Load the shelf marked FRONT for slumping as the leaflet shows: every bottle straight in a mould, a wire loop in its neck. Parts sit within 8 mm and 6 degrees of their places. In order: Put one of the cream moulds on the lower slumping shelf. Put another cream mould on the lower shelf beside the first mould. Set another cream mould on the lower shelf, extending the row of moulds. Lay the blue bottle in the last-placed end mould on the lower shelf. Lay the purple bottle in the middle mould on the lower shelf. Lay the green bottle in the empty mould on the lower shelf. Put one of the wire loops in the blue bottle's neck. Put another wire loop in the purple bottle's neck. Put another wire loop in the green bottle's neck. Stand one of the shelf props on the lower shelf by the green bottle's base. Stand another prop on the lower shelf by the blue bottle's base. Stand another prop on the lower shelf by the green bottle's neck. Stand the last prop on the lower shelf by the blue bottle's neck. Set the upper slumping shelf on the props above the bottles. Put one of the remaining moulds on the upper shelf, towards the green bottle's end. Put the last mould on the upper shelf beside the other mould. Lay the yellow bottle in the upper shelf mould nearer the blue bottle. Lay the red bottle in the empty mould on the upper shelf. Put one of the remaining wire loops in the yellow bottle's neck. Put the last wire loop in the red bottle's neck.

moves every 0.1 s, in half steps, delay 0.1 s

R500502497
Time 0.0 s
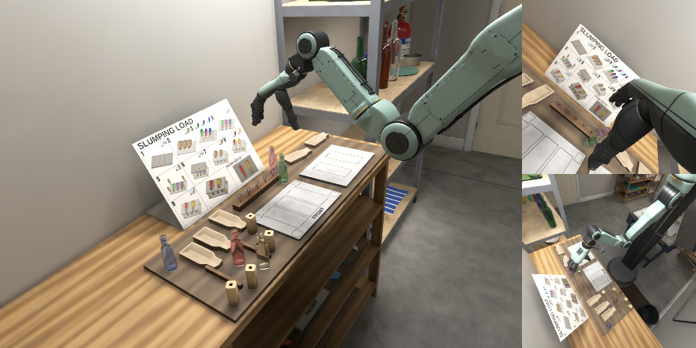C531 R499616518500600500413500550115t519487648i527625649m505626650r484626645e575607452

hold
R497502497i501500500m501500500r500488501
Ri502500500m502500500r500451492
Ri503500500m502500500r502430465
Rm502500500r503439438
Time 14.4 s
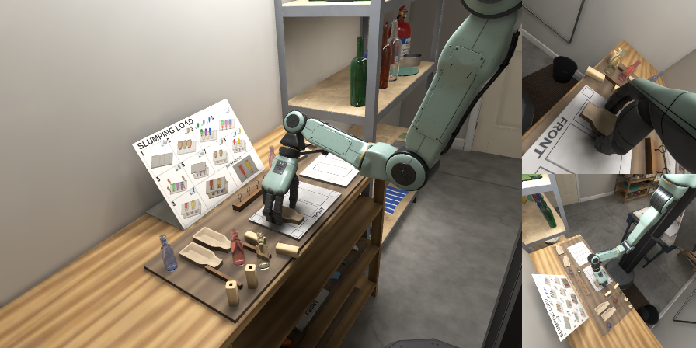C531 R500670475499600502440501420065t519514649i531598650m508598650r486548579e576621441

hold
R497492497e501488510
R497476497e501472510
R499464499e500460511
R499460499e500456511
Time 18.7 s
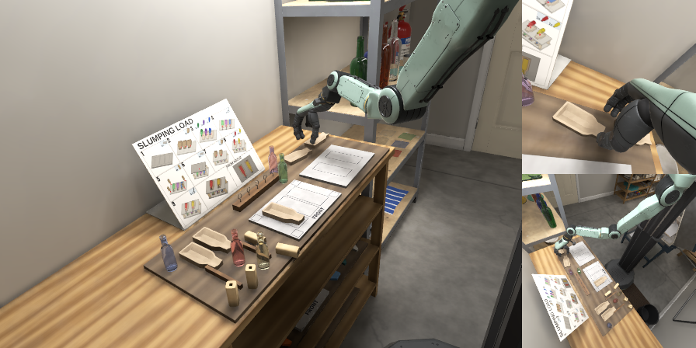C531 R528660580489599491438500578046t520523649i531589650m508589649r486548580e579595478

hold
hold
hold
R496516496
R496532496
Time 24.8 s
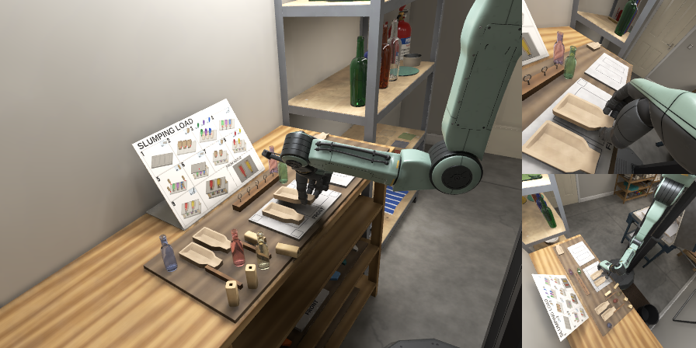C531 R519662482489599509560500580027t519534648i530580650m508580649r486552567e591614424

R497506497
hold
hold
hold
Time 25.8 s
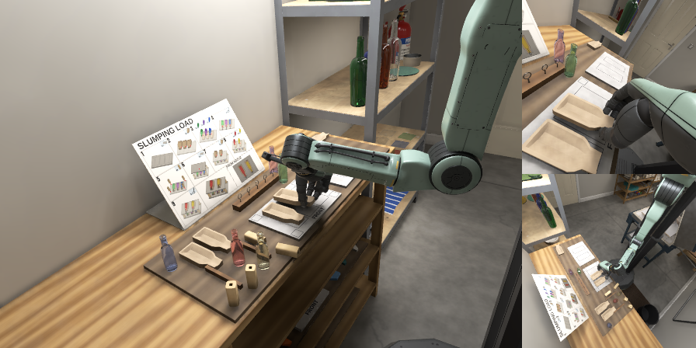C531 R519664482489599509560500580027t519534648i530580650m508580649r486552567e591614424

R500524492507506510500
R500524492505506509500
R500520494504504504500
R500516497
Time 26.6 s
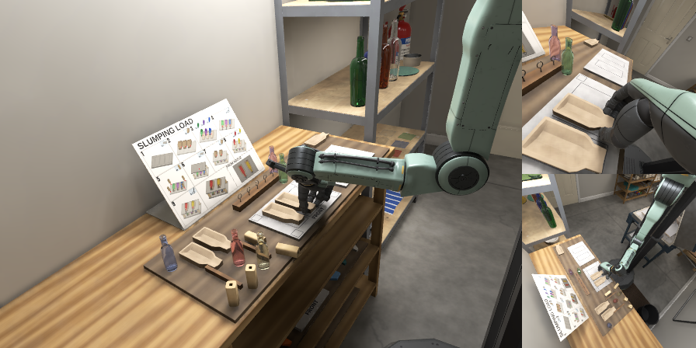C531 R520669481484598514564500577027t519534648i530580650m508580649r486552567e594614423

Rt501509498i500495499m500495499
Rt500499500i500501500m500501500
hold
Ri500501500
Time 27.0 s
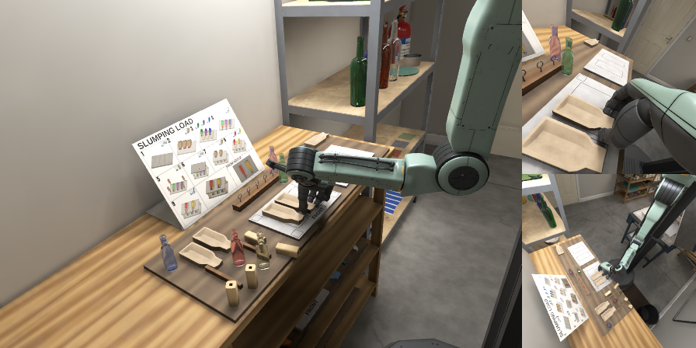C531 R519669481484598514564500577030t519531649i530581650m508580649r486552567e594614423

Rt500500499i500501500m500501500
Rt500498499i500503500m500503500
Rt500497500i500505500m500506501
Rt500497500i500504500
Rt500498500i500501500m500505500
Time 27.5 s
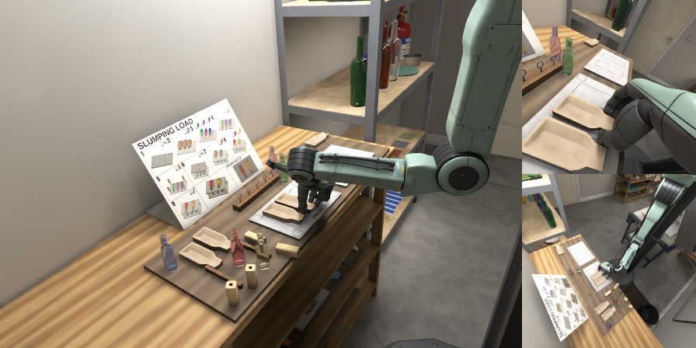C531 R519669481484598514564500577036t519529648i530585650m508584649r486552567e594614423

Ri500499500m500504500
Rm500504500
hold
Rm500501501
hold
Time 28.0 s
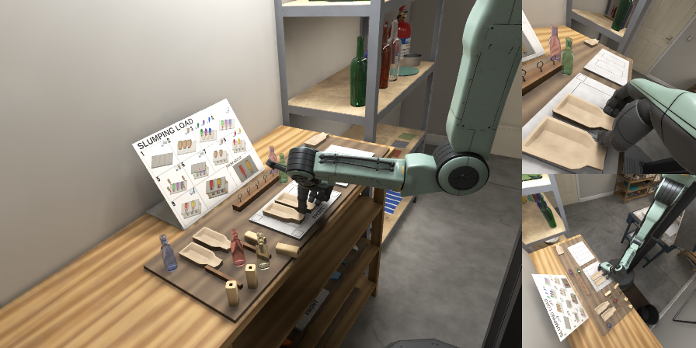C531 R519669481484598514564500577040t519528648i530585650m508588649r486552567e594614423

R497500497t500496500i500503500m500504501r500499503
R497486497t500496501m500505501r500497507
R499468504500498500500i500503500m500503501r501497508
R505456531499490499500m500499500r500498508
R514452561499480499500m500497500r500500506
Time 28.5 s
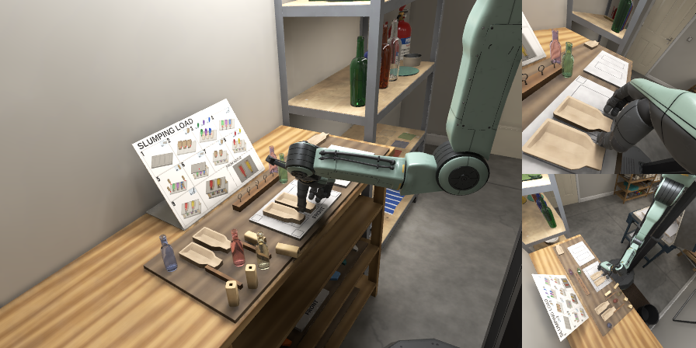C531 R519665482484598513563500578047t519524649i530588650m508592650r486549573e594614423

R521452585499472496500
R524456599499466496500
R523458605500464497500
R523460605501464496500
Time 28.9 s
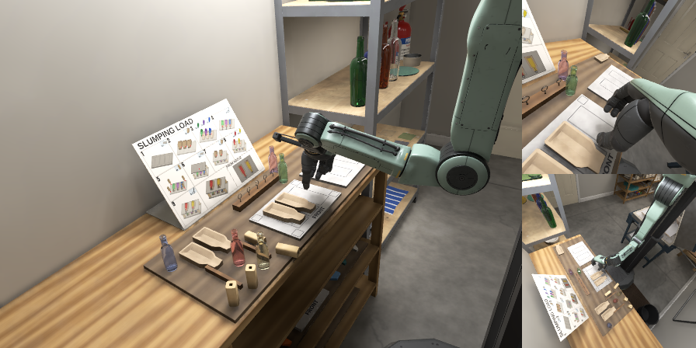C531 R524655499484598507546501589046t519523649i530588650m508589650r486549579e595614423

R523460605501464496500
R525462607501464496500
R525462609503464494500
R525462612503464494500
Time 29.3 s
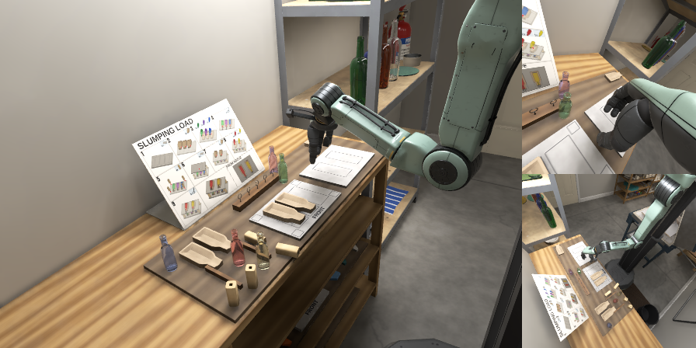C531 R529646523485599501519501598046t519524649i530588650m508589650r486549579e591613428

R526462614503464494500
R526462614503462494500
R525462612503462494500
R525460612501462496500
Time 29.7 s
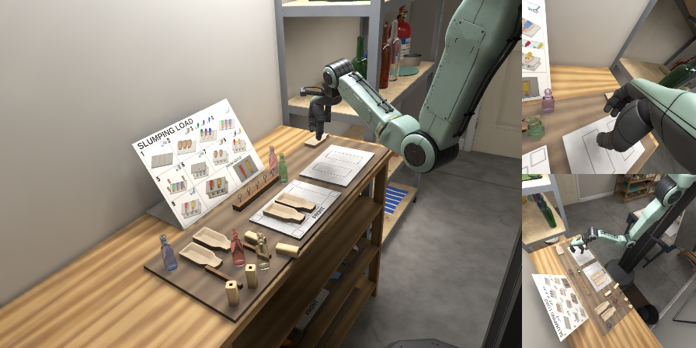C531 R535637548490599498490501600046t519524649i530588650m508589650r486549579e584610445

R526460611503462497500
R528462612504462496500
R525462609504464496500
R522462604504466496500
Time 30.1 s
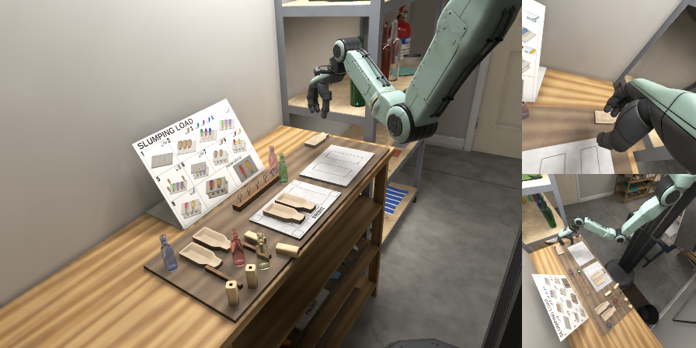C531 R540629574494600497461501592046t519524649i530588650m508589650r486549579e582601468

R521466594504468496500
R518470580503472497500
R516472571504474499500
R514474564504476499500
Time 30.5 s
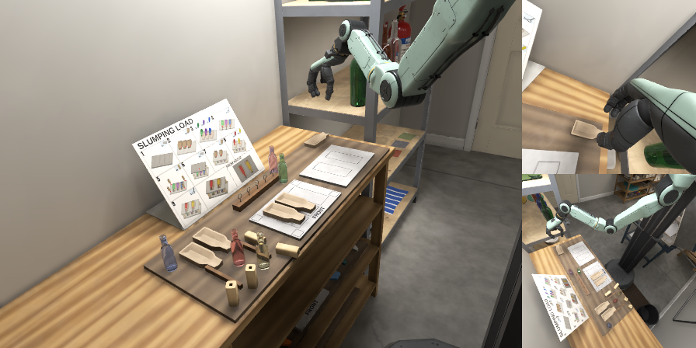C531 R545621596498600497440501580046t519524649i530588650m508589650r486549579e583587490

R512478555503480497500
R509482544503484497500
R506486530503486500500
R504490518503490500500
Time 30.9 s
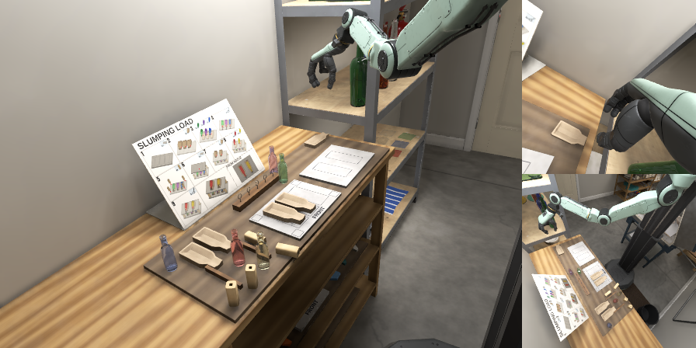C531 R548617609500600499427501569046t519524649i530588650m508589650r486549579e584571504

R501492507
R499494499501498501500
hold
hold
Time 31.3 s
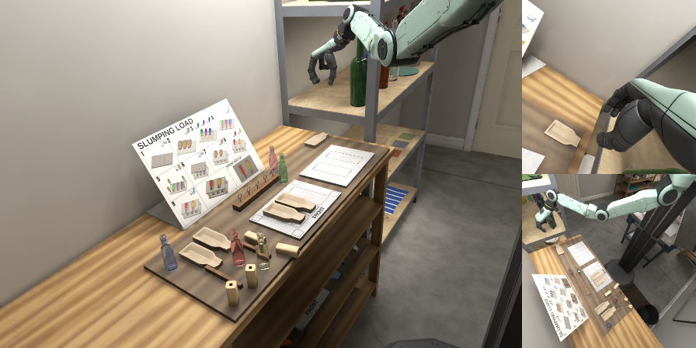C531 R549615613499600500424500565046t519524649i530588650m508589650r486549579e585566508

hold
hold
R497502494
R499508493e509464527
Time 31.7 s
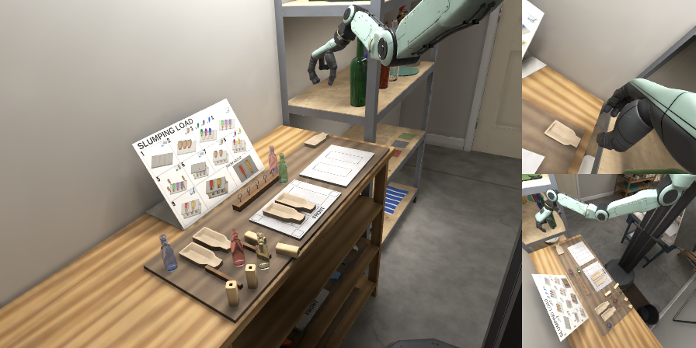C531 R549615613499600500424500565046t519524649i530588650m508589650r486549579e585566508

R499518493e509476527
R497532491e511486529
R497542494e508490528
R497548494e508494528
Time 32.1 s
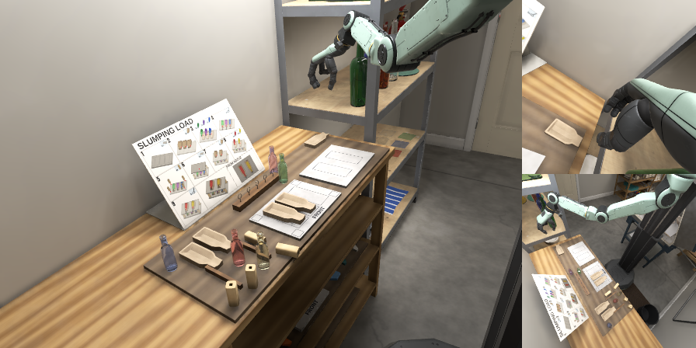C531 R549621613499600500424500565046t519524649i530588650m508589650r486549579e585570508

R499544493e509496527
R499540493e509494527
R499538493e509494527
R497534491e509494527
